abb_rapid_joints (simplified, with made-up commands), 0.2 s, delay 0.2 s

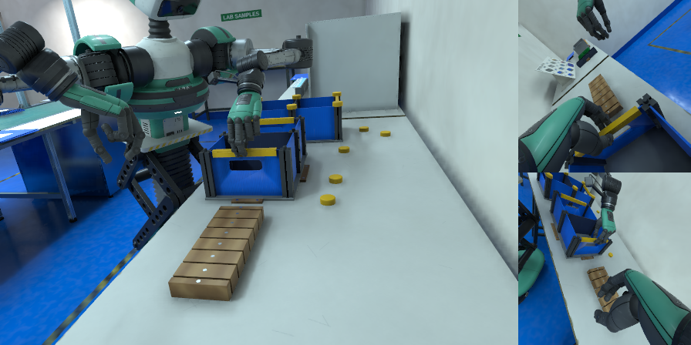R joints 109 87 -89 96 123 -81 -57, 446 -386 1008, -1 -1 -100, 38 92 -1, 21, tips 15 28 125, 24 64 126, 7 65 125, -10 40 66, -21 39 60. L joints 95 28 -88 107 73 -53 21, 460 -90 929, 3 -4 -100, -47 88 -5, 9, tips 15 -35 125, 24 -59 125, 6 -58 125, -10 -43 56, -22 -42 51. Torso joints 216. Base. Camera 1079 -660 1184, -66 66 -35, 73 68 -10
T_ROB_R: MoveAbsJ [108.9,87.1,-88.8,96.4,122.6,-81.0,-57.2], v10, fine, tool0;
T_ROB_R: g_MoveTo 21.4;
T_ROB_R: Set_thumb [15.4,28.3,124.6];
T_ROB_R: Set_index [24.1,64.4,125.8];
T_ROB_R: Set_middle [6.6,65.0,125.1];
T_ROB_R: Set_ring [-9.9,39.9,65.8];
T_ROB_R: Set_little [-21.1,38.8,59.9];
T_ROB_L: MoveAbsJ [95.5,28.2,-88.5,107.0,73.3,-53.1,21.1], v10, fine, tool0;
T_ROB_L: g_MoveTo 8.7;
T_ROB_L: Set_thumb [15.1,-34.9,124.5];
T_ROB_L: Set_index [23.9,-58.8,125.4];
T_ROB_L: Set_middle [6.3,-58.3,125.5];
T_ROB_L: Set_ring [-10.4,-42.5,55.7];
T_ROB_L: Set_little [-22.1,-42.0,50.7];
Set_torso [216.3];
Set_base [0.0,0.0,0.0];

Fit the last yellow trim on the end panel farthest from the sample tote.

T_ROB_R: g_MoveTo 22.0;
T_ROB_R: Set_thumb [15.5,28.0,124.7];
T_ROB_R: Set_middle [6.6,64.4,125.1];
T_ROB_R: Set_ring [-10.0,40.0,65.8];
T_ROB_R: Set_little [-20.9,39.2,59.6];
T_ROB_L: MoveAbsJ [95.6,28.2,-88.3,107.0,73.4,-53.3,21.0], v10, fine, tool0;
T_ROB_L: g_MoveTo 16.7;
T_ROB_L: Set_thumb [15.2,-29.8,124.6];
T_ROB_L: Set_index [23.7,-63.9,125.5];
T_ROB_L: Set_middle [6.6,-63.4,125.8];
T_ROB_L: Set_ring [-10.6,-42.8,55.5];
T_ROB_L: Set_little [-21.5,-41.5,51.1];
Set_base [0.0,0.1,0.0];
